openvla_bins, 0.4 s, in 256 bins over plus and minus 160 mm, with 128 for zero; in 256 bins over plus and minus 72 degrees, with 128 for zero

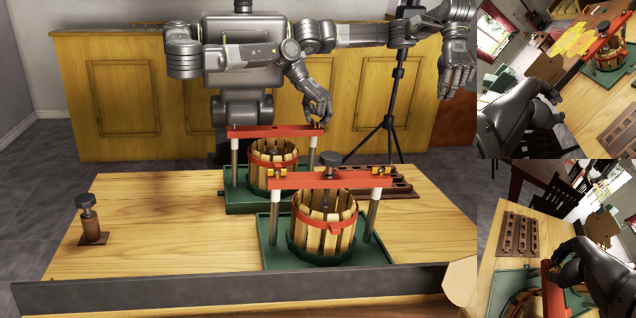R 237 -121 1149, 0 88 47, 89 21 -39, 23, tips 17 28 125, 24 65 125, 6 67 126, -10 40 66, -22 39 60. L 546 -177 995, 0 89 46, 19 -45 87, 19, tips 15 -29 125, 24 -64 126, 7 -64 126, -10 -40 66, -21 -39 60. Base. Camera 674, 0 -89 -46

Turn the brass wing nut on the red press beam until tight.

96 123 104 128 140 135 28 124 121 130 128 131 128 128 131 127 128 128 128 128 128 128 129 128 129 128 128 128 52 128 128 128 128 128 128 128 128 128 128 128 128 128 128 128 128 128 128
